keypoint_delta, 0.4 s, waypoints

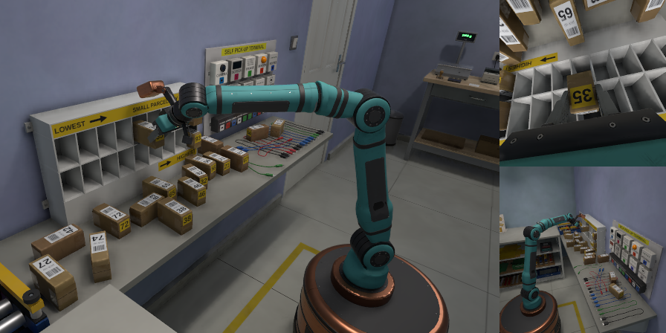R -269 470 1086, -58 71 39, -55 0 -83, 45. Base. Camera 728, 4 46 89, 100 -9 0

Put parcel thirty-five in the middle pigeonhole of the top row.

R454503531497498496502498504 B500500500
